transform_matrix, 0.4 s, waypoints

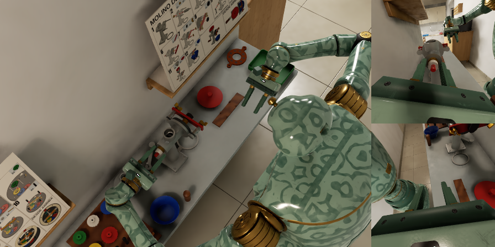R 369 -185 934, 0 79 -62, 100 0 0, 41. L 519 160 950, -1 -100 0, -94 1 -35, 33. Base. Camera -8 537 2315, 34 -34 -88, -79 -61 -7
right matrix: 0.001 1.000 -0.001 0.369 0.615 0.000 0.789 -0.185 0.789 -0.001 -0.615 0.934; gripper: 0.041
left matrix: -0.350 -0.937 -0.007 0.519 -0.001 0.008 -1.000 0.160 0.937 -0.350 -0.003 0.950; gripper: 0.033
base: 0.000 0.000 0.000

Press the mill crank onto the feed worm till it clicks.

left matrix: -0.351 -0.936 -0.008 0.520 0.000 0.009 -1.000 0.198 0.936 -0.351 -0.003 0.950
